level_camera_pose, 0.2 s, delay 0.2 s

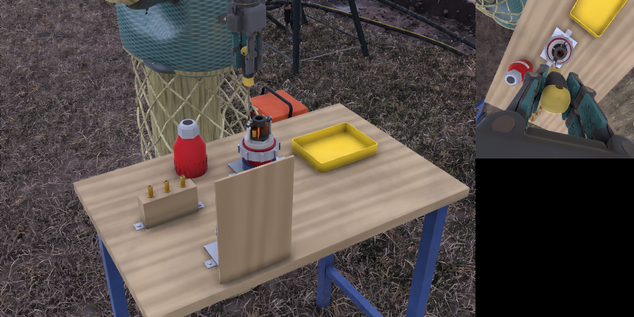R 12 586 1337, 1 100 1, 71 0 -71, 31. Base. Camera 913, -1 54 84, 100 2 0
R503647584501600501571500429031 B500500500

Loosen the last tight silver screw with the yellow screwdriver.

R503647584501600501495501400022
